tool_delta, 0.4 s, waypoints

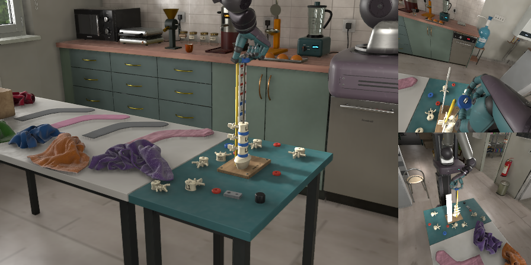R 129 223 1304, -21 94 27, 78 0 63, 16, tips 16 24 106, 18 67 108, 7 44 65, -10 42 58, -21 41 53. Base. Camera 561, 0 32 95, 100 1 0

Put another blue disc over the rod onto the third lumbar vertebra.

R465500595500500500498t500501499i500496498m500500501r500500500l500500500 B500500500
